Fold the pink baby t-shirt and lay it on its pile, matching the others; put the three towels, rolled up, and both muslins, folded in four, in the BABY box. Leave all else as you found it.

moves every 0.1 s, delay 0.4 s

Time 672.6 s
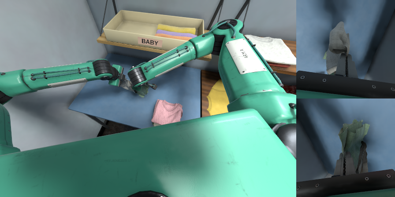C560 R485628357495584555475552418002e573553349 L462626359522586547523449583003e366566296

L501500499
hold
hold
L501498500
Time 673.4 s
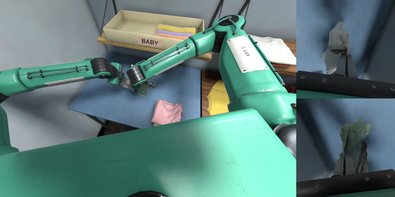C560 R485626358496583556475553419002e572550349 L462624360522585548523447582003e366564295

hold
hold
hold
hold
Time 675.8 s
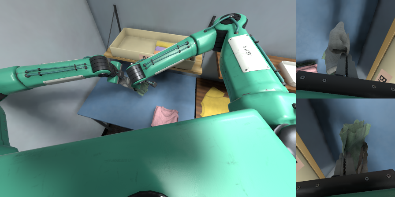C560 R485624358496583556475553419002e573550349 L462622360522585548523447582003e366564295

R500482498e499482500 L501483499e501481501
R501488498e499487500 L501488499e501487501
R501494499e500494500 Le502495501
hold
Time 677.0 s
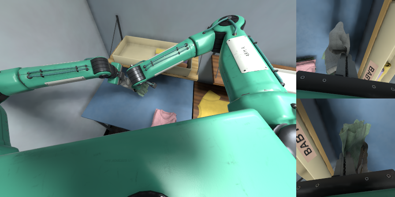C560 R485626358496583556475553419002e572551349 L462623360522585548523447582003e366564295

R497467507503500500500 L496467506503500500500
R497468508503501500500e499480498 L497468507503499499500
R498469510503501500500 L498469510503499499500
R498469511503500500500 L498470511503500500500e500485501
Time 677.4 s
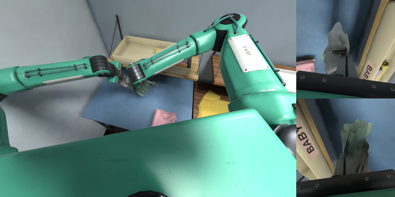C560 R484622359496582557475554420002e572549348 L461620361523584549522446581003e365563295

R499470511503500500500 L499470511503500500500e501484502
R499471511503500500500e501492498 L500472511503500500500e502487502
R499472512503500500500e503488497 L500473512503500500500e502489504
R500472513503500500500 L500471513503500500500
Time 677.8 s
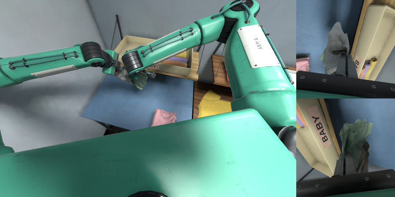C560 R483608363496579561475558422002e573540348 L460606365523582553521442579003e364557294

R500470514503500500500 L500470513503499500500
R501470514 L500471514503499500500
R501470516502500500500 L501469516
R501469518503500501500 L502469517502500500500
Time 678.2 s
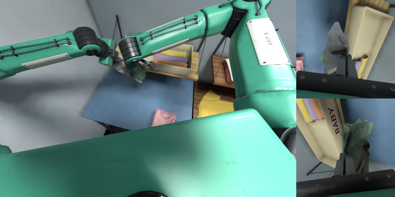C560 R482596369496577564475561425002e574534347 L459594371523579557521439576003e365551295

R502470518e504488496 L502470518502500500500
R503471520502500500500e503487496 L502470519502500500500
R503474521502500500500 L503473520502500500500
R503478521502500500500 L503478521503499500500
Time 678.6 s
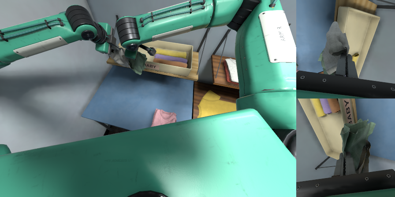C560 R482583376496575566475563427002e576528345 L459582378523577559521437575003e367545297

R504484523503500500500 L504484523
R505490524503500500500 L505489524503500499500
R506495526503501500500 L506495526503500499500e515500512
R506498529503501499500 L506498529503500499500e517501513
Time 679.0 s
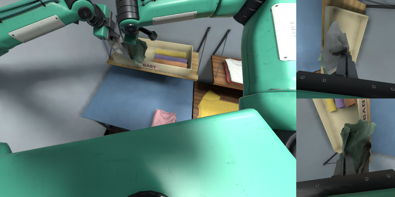C560 R483572385496573568475565428002e578523343 L460570387523576561521435573003e371541300

R506500532503500499500e498505502 L507499532504500499500e520503515
R507500534504500500500e498505502 L508500534504500499500
R509501535504500500500e498507503 L508501535504500499500
R510502536504500499500 L509501536504499499500
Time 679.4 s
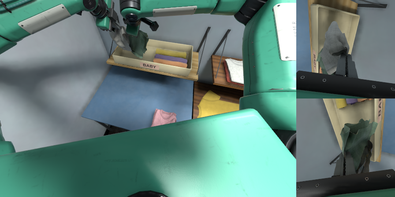C560 R485568397497571571474568431002e579523343 L462567399523574564520432571003e377539304

R509501535504500499500 L509501535504499499500
R509502531504500499500 L509502532505500499500
R508504529504501500500 L508504529505500499500
R508506527504501500500 L508506527504500499500
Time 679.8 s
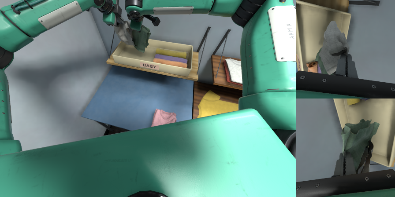C560 R488569413498567574475571434002e578525343 L465567415524570567519429568003e385540310

R508509526504500499500e493509503 L508509526504500499500
R508512525504500499500 L508512525504499499500
R507515524504500499500 L507516524504499499500
R506517523504500499500 L507518523504500499500
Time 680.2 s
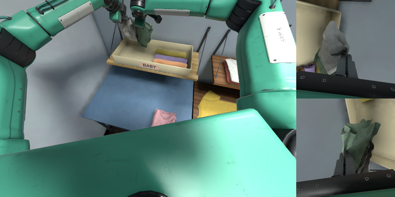C560 R492571427499564577475575438002e577529344 L469569429525566571518425563003e396544316

R506518523504500500500 L506519523504500499500
R506518520504501500500 L505518520504500499500
R504511511 L503511510
L501503501
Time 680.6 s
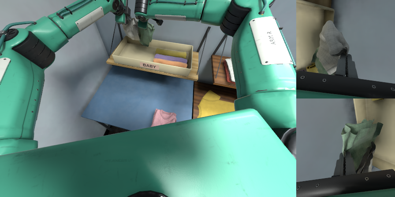C560 R495577439501559581477578442002e575533346 L472575441526562574516421560003e406548321

hold
hold
hold
hold
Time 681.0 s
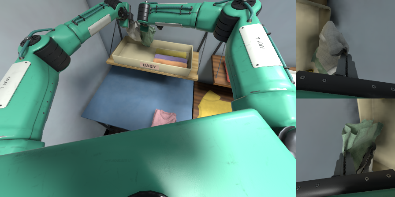C560 R497584446501556583476581446002e572539346 L474582448527559576515419557003e414554323

L500500498
hold
hold
hold
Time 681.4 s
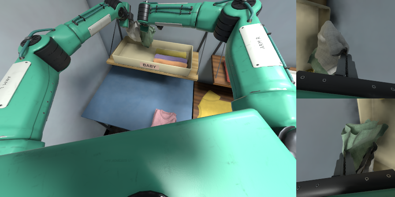C560 R497583446501556583476581446002e573539347 L474582448527558577515419556003e415554324

hold
hold
hold
hold
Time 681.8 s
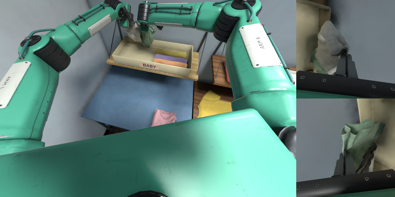C560 R497583446501556583476581446002e573539347 L474582448527559577515419557003e414554323

hold
hold
hold
hold
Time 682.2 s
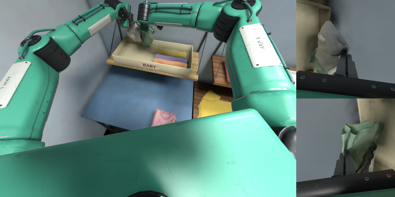C560 R497583446501556583476581446002e573539347 L474582448527559577515419557003e414554323

hold
hold
hold
R500504497 L499504497e504500502
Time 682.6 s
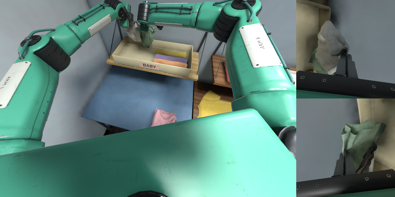C560 R497583446501556583476581446002e573539347 L474582448527559577515419557003e414554323

R499508496499500500500e495504501 L499509496499500500500e504503501
R499510495 L499511495
R498509493498499500500 L498512493498500501500
R497512489497499500500 L497512489497500501500
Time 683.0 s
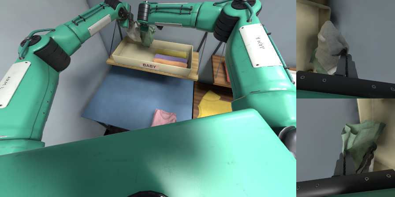C560 R497583446501556583476581446002e573539347 L474582448527559577515419557003e414554323

R496510485496499501500 L496511486496500501500
R496510482494499502500 L495512482494500502500
R496510481492500502500 L495513479492500502500
R495512481492500502500 L495513480492500502500
